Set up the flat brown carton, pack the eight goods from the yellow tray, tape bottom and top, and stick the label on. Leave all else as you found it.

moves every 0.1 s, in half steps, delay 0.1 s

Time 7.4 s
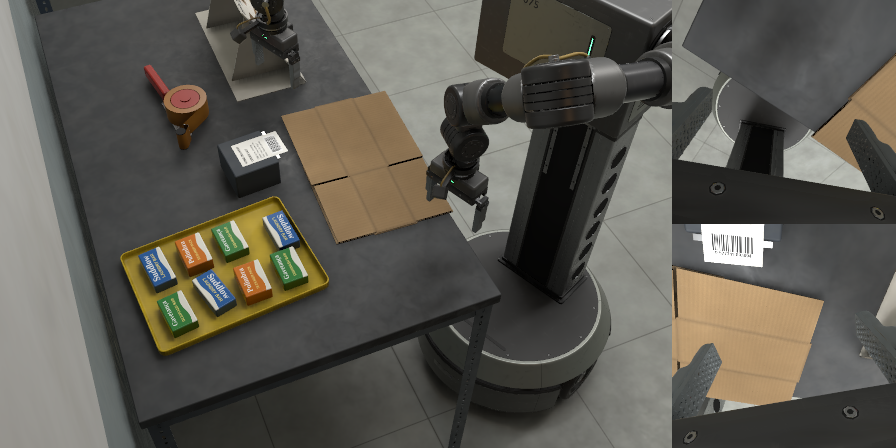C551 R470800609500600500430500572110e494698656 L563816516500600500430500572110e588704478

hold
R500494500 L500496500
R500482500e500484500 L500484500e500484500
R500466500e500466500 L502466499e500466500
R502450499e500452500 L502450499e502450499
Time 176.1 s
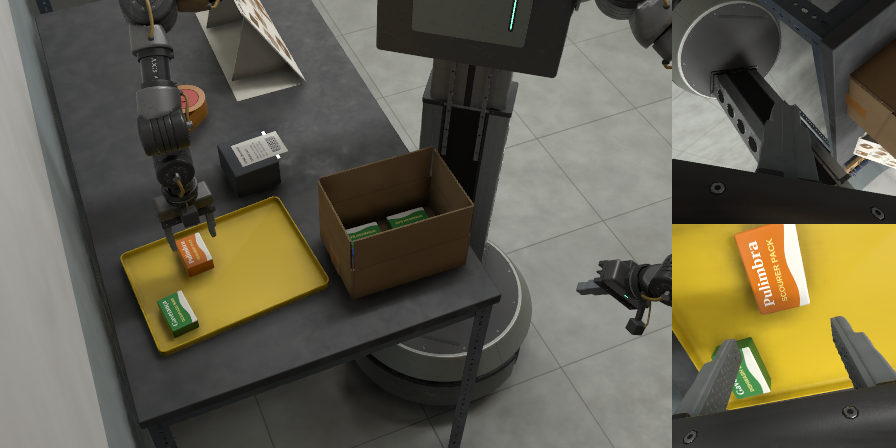C551 R427828511502600495590500543074e420718560 L624834480447572544425435516000e692746490

R477578541e501552519
R486576529e505550509
R494562513
R502548499
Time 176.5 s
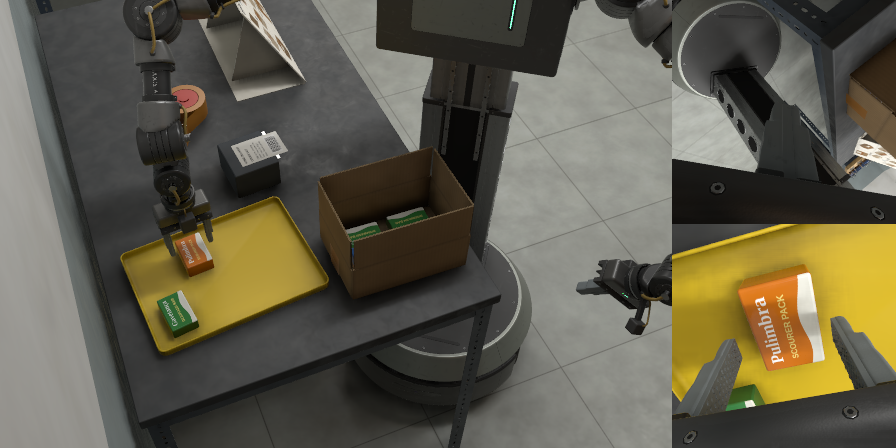C551 R424842517502600495590500543074e420727562 L624834481447572544425436516000e692746490

R502540499
R501526502
hold
hold
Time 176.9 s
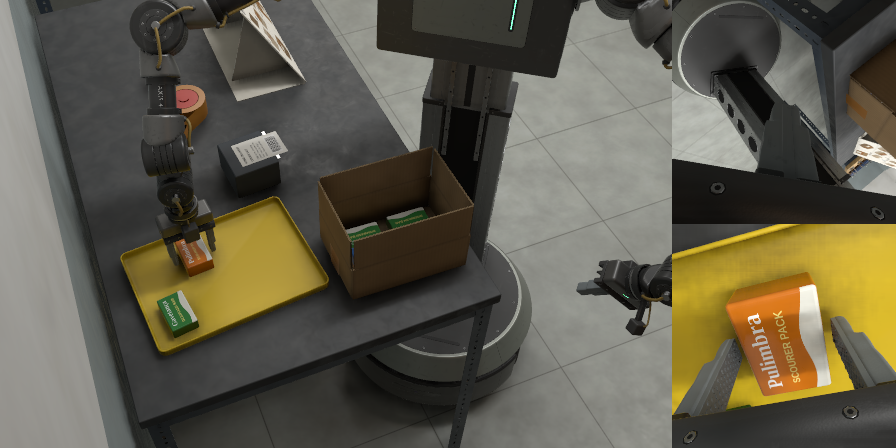C551 R425848516502600495590500544074e422731560 L624834480447572544425435516000e692746490

R500500500500500500476
hold
hold
hold
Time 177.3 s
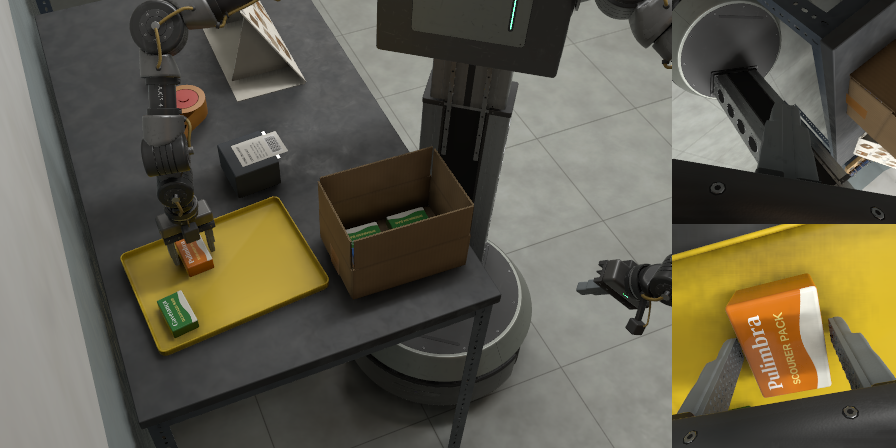C551 R425848516502600495590500544058e422731560 L624834480447572544425435516000e692746490

hold
hold
hold
R500500500500500500504
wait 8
R500472500
R501442497500498500500
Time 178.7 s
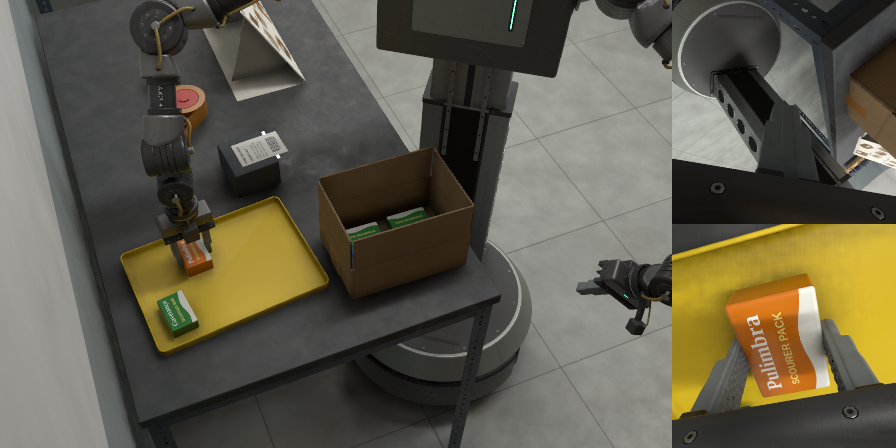C551 R425848516502600495590500544057e422730560 L624834480447572544425435516000e692746490

R516412485501486502500
R536402471503474501500
R566400449503462501500
R589408437503458501500
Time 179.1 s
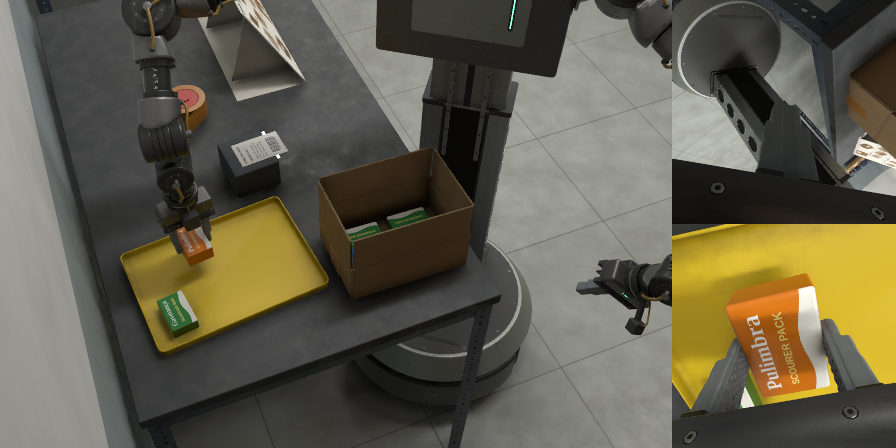C551 R428831513502600496585501553057e420720560 L624834481447572544425435516000e692746490

R610414434503454501500e527450425
R618420439504454500500
R623426452504454500500
R631428462504452499500
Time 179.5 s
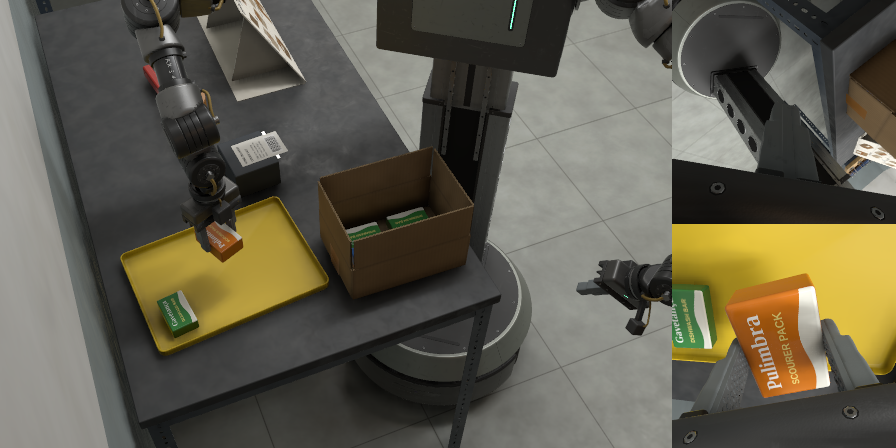C551 R449815501502600498565500576057e426711546 L624834480447572544425435516000e691746490

R635432478504452499500
R639434489504450499500e556460423
R638440509504450500500e559460426
R640444523502450499500e565458430
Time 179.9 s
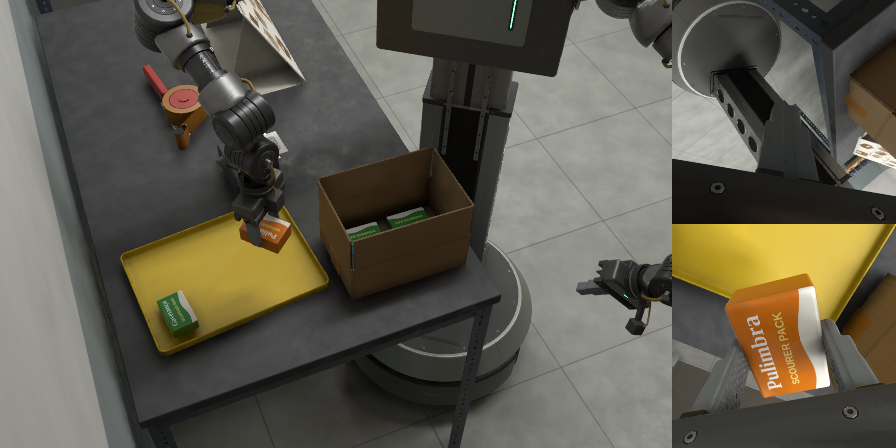C551 R475802497503600501537498593057e436704531 L624834480447572544425435516000e692746490

R638448541504450499500
R633456556504450499500
R631464572503448497500
R622482582505448496500
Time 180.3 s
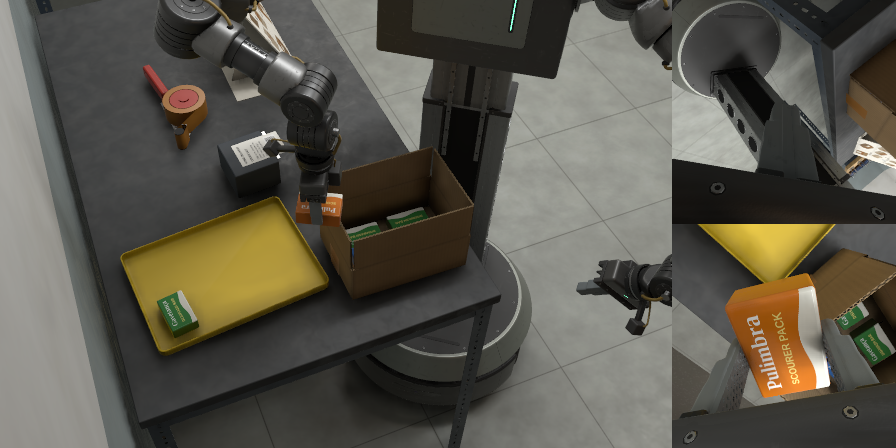C551 R501793505502600503504497600057e450697518 L624834480447572544425435516000e692747490

R600516588505446496500
R577556584505450496500
R540600560507466497500e549596466 Le498500501
R507628529511486500500e522612489
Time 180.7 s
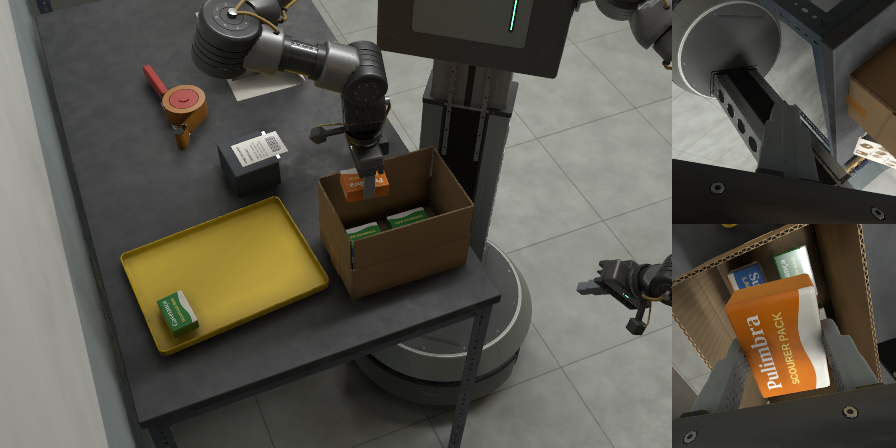C551 R520798521502600506470495595057e464707508 L624834480447572544425435516000e692747490

R487640511511498502500
R486634508510500503500
R486604508508500503500
R488578509508500503500
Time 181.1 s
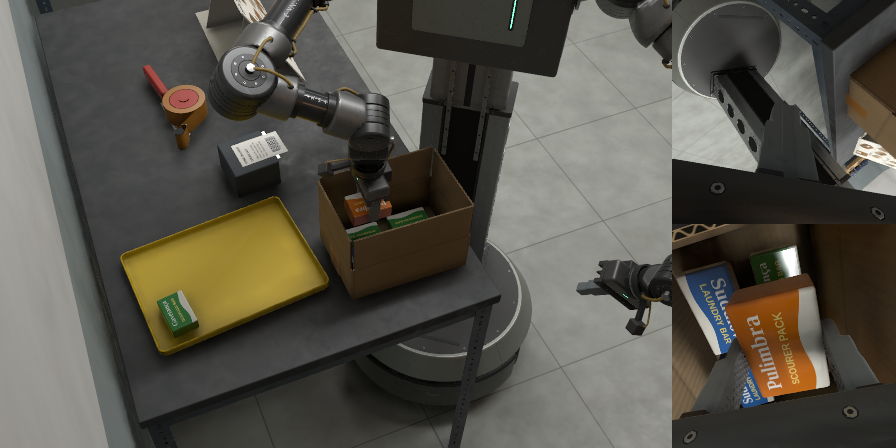C551 R519824523501599514467487593057e465728510 L624834480447572544425436516000e691746490

R488560509508502503500
R487554511508502503500
R490544508
R494534502500500500510
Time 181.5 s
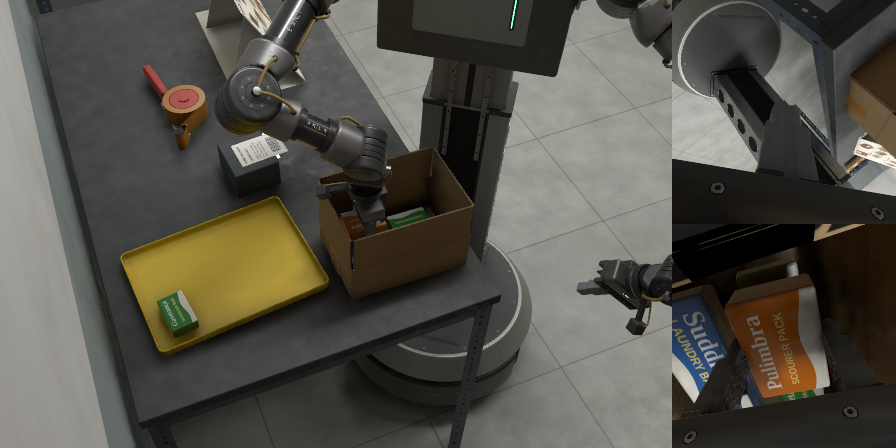C551 R516835525498598520468481593057e466736512 L624834480447572544425435516000e692746490

R498518501
hold
hold
hold
